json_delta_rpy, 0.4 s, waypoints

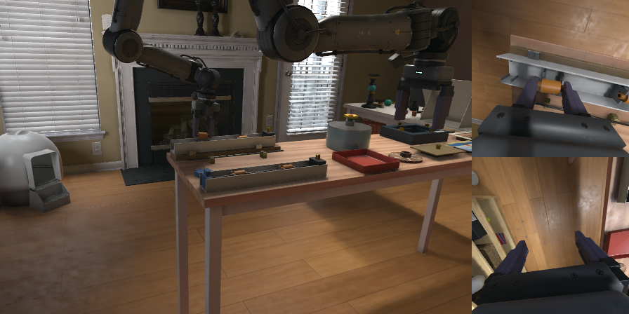R 560 -284 251, 0 0 -100, 0 100 0, 94. L 239 366 82, -12 0 -99, 99 1 -12, 48. Base. Camera -160 -845 399, 39 87 -30, 92 -40 3

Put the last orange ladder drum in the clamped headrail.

{"left": {"position": {"x": 1.7, "y": -0.6, "z": 0.0}, "grip": 0.41}, "base": {"forward": 0.0, "left": 0.1, "turn_left": 0.0}}
